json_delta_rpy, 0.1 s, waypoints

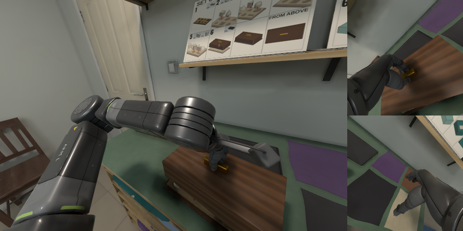R 441 -320 284, 0 0 -100, 100 0 0, 96, tips 15 -12 123, 21 106 124, 4 106 125, -13 107 122, -28 104 102. L 421 110 143, 6 3 -100, -99 10 -5, 10, tips 15 -34 124, 24 -59 125, 7 -60 126, -10 -43 56, -22 -41 51. Base. Head 34 17. Camera 162 52 429, 72 54 -43, 56 -82 -10

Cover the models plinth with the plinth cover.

{"right": {"position": {"x": 0.0, "y": 0.2, "z": 0.1}, "rotation": {"roll": -0.1, "pitch": 0.0, "yaw": 0.0}}, "left": {"position": {"x": -0.7, "y": -0.1, "z": -3.9}, "rotation": {"roll": 0.3, "pitch": 0.5, "yaw": 0.3}, "grip": 0.00, "thumb": {"thumb_x": 3.8, "thumb_y": -31.0, "thumb_z": -14.0}, "index": {"index_x": -2.9, "index_y": 13.6, "index_z": -5.5}, "middle": {"middle_x": -1.6, "middle_y": 15.9, "middle_z": -7.7}, "ring": {"ring_x": -0.3, "ring_y": 0.5, "ring_z": -0.3}, "little": {"little_x": 0.3, "little_y": 0.0, "little_z": -0.1}}, "base": {"forward": -0.2, "left": 0.1, "turn_left": 0.1}, "head": {"pan": 0.7, "tilt": 0.0}}
